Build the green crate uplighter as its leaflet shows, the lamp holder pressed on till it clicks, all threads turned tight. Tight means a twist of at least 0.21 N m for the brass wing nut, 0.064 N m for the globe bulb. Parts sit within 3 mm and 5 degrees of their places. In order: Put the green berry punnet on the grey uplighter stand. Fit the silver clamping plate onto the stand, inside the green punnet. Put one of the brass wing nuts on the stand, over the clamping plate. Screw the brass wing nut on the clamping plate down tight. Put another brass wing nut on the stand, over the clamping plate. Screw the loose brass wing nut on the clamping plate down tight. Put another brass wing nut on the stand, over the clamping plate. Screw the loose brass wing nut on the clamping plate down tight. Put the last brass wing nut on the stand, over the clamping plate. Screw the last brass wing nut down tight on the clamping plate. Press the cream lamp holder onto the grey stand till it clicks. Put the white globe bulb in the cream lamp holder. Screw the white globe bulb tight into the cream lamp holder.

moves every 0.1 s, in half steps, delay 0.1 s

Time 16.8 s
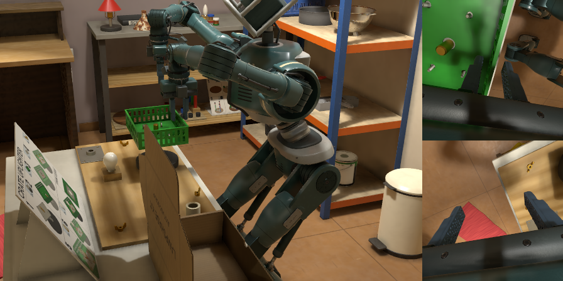C523 R454638724501600500513500401087e475591795 L473652663499600501595501532030e504587593

R415504427501506502500e452462417 L519440449
R410516423501506502500e449476411 L528460425498500501500
R407532423499508503500e446494409 L534482405
R407556423498508501500e445512407 L536496392
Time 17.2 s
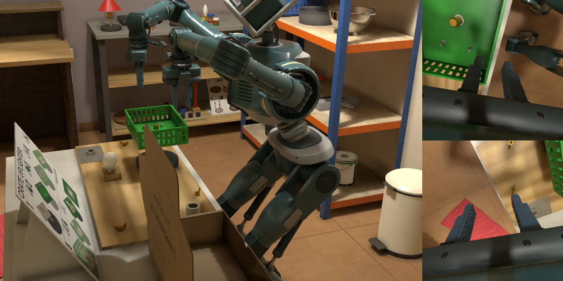C523 R434641706501600500508500400050e461584773 L478639650499600500595501532030e517584580

R410572423498506501500e447526404 L538500389
R408586424499506503500e449540400 L540502388
R409592426499508503500e455552397 L538502389
R416594429499508503500 L538500391
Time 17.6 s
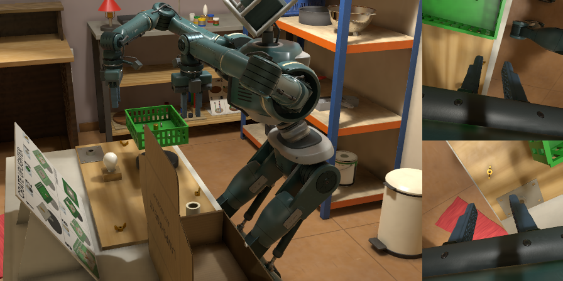C523 R415656690501600500503500400050e451592751 L486639626499600501595501532030e537593565

R422592435501506502500 L539500393
R440582450501504502500 L532500409497500499500e576534475
R459568466 L524502427
R476548484 L514500454
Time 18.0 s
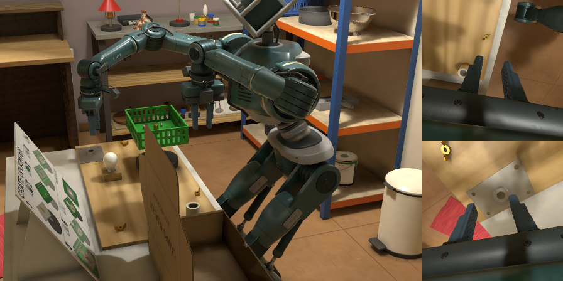C523 R401673678501600501499501400050e446603735 L493639607499600501595501532030e551600559

R492528495 L509500476
R498512501498502501500
L501500497
hold
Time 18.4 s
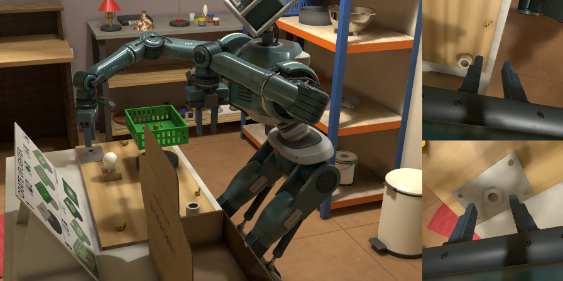C523 R398680676500600500498500400050e446608731 L496639600499600500595501532030e557603558

hold
R500508500
R499518498
R501532497
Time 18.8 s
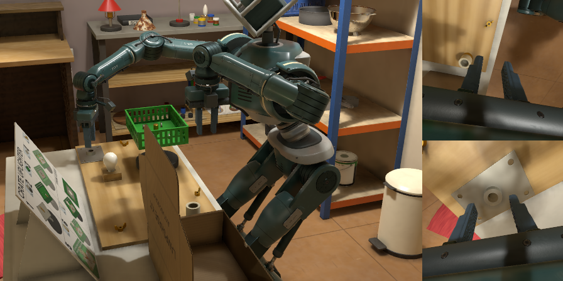C523 R398682676500600500498500400050e446609731 L496639600499600500595501532030e557603558

R502542499
R500536500
R498522501
R500510500
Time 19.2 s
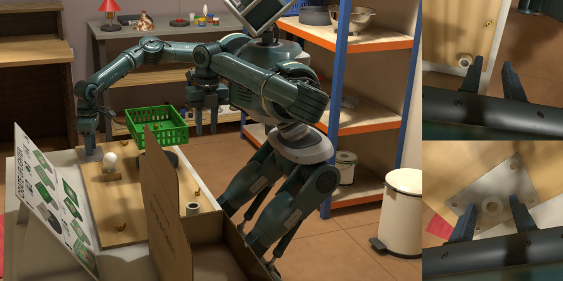C523 R398689675500600500498500400050e445613730 L496639600499600500595501532030e557603558

R500504500
hold
R500500500500500500474
hold
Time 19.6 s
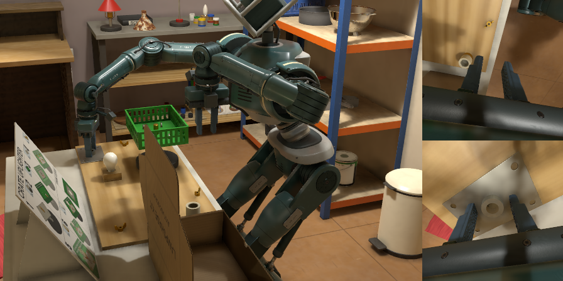C523 R398689675500600500498500400050e445614730 L496639600499600500595501532030e557603558

hold
hold
hold
hold
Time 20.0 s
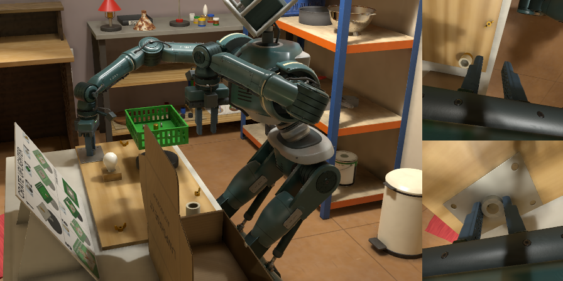C523 R398690675500600500498500400031e445614730 L496639600499600500595501532030e557603558

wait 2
R500490500
R500476500
R500454500
R500434500
R500416500
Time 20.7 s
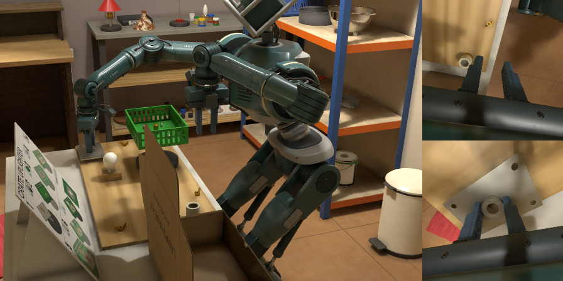C523 R398685675500600500498500400031e445611731 L496639600499600500595501532030e557603558

R502406499e512448504
R510406494
R525406487
R549406473
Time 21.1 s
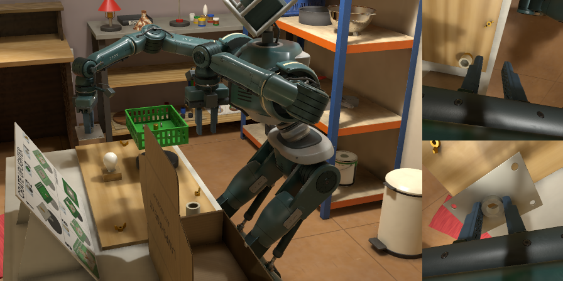C523 R399666675500600500498500400031e447601732 L496639600499600500595501532030e557603558

R571408462
R588418452
R598434446
R605454442e526454485
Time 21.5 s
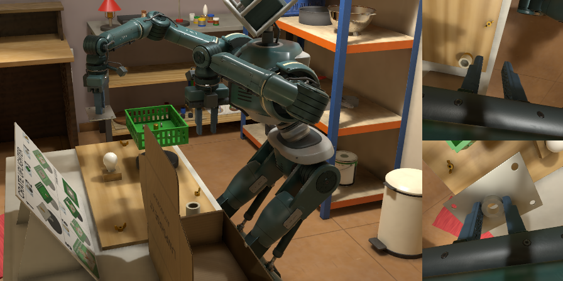C523 R413647668500600500498500400031e451590732 L496639600499600500595501532030e557603558

R606474444499500498500e525460480
R599490448 L500500500
R586500453
R568510462
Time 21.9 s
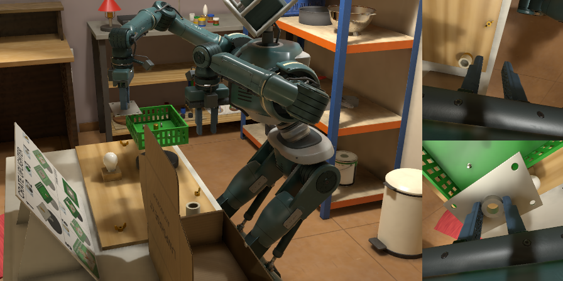C523 R435641657500600500498500400031e457581728 L496639600499600500595501532030e557603558

R547518474
R522514487
hold
R500498500
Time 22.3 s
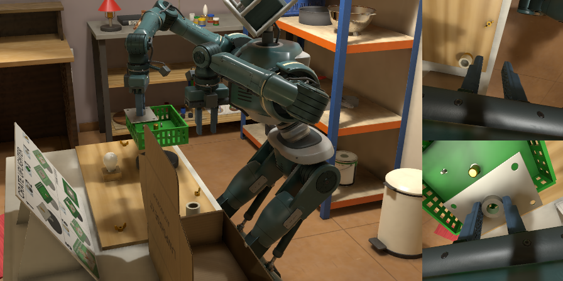C523 R446644651500600500498500400031e458581724 L496639600499600500595501532030e557603558

hold
R501496502
R510490506
R523488512
R540504520499500503500
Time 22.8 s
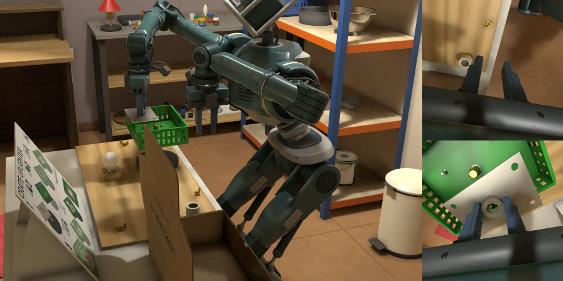C523 R448643651500600500498500400031e458579726 L496639600499600500595501532030e557603558

R549526527e504484526
R539540523e500494516
R524542513e496504505
R510532506
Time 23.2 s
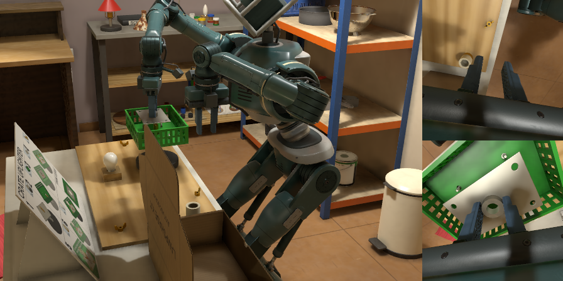C523 R456648656499600500498500400031e459578729 L496639600499600500595501532030e557603558

R504516502
R500504500
hold
hold
